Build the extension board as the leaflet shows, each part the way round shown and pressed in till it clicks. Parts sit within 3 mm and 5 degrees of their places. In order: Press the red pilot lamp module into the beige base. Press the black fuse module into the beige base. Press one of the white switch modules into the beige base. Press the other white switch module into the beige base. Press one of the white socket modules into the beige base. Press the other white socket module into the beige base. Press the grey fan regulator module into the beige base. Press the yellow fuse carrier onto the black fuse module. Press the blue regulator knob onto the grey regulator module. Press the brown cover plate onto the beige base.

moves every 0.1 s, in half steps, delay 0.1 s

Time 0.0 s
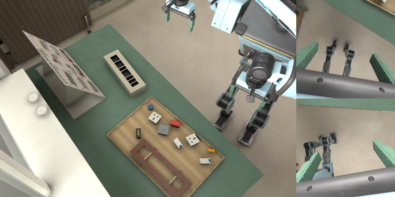C558 R524720486501600500418500558110e534684560 L584737396500600500418500558110e657695372

hold
B501500505
B505500517
B509501533
B513502548
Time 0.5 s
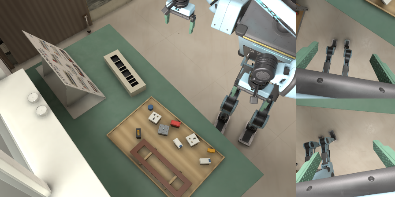C558 R523720478500600500415501553110e529684552 L588737391500600500415500553110e662695371

B516502558
B518502564
B518503566
B517503564
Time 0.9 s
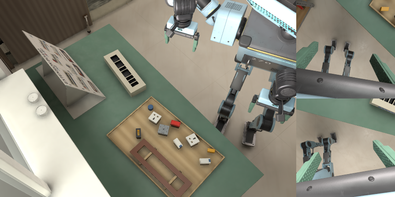C558 R525721448501600500407500536110e517684521 L605737375500600500407500536110e682695369

B515502556
B512501544
B508501530
B503501514
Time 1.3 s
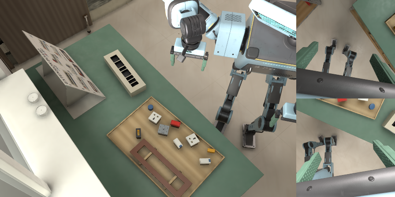C558 R530721425500600501403500523110e512684498 L620737365500600501403500523110e696695370

hold
hold
hold
hold
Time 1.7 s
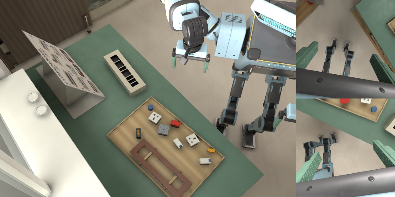C558 R531720426500600500402500522110e512684497 L621737365500600500402500522110e697695371

hold
hold
hold
R493506485500500500460
R485516467500502500460
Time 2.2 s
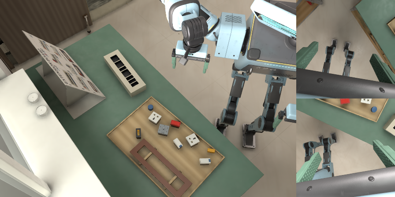C558 R530721425500600500402500522110e512684496 L621737365500600500402500522110e697695371

R482534454500502502460
R479550448500502502466
R475566445500504500500
R475580443498506500500
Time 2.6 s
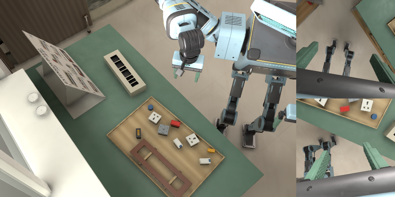C558 R526729414500600501403500524059e509683487 L621737365500600500402500522110e697695371

R477590445498506500500e488508453
R480594452
R482598460498504500500
R487602467498506502500
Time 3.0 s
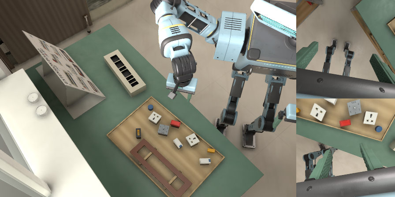C558 R521749403500600501404500527059e506686477 L621737365500600500402500522110e697695371

R490606478500506502500
R494604485500504500500
R497592491498504500500
R499574496
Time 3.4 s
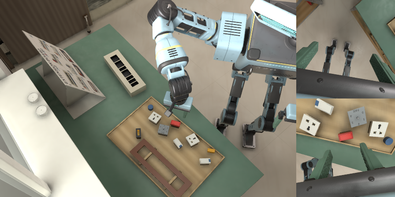C558 R519772398500600501405500531059e503692468 L621737365500600500402500522110e697695371

R500552500e497510483
R500536500
R500518500
hold
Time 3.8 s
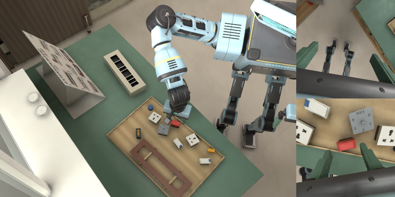C558 R519782398500600500405500532059e502694465 L621737365500600500402500522110e697695371

hold
hold
R500512502500502500500
R499524504
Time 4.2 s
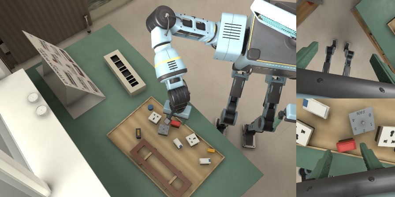C558 R519784398500600500405500533059e502694465 L621737365500600500402500522110e697695371

R500530502500502500500
R500528500
R500522500
R500512500500500500460
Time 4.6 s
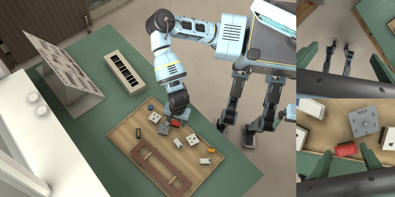C558 R519790399500600500406500533059e502696463 L621737365500600501402500522110e697695371

R500504500500500500460
R500500500500500500460
R500500500500500500490
R500498500500500500490
R500484500500500500490
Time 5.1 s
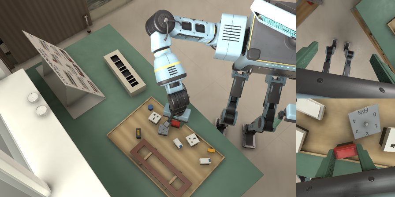C558 R519790399500600500406500533044e502696462 L621737365500600501402500522110e697695371

R500464500500502500500
R495446505500510500500
R487436514500520500500
R473434530500538500500e504484560
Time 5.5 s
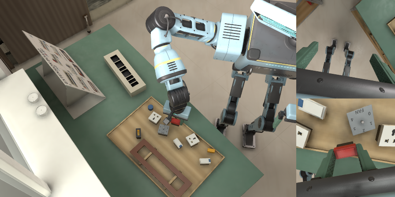C558 R518781399500600500408500538044e502693469 L621737365500600501402500522110e697695371

R457440547500556500500e508482572
R450456556500564500500
R448472556502566500500
R448482554502566500500
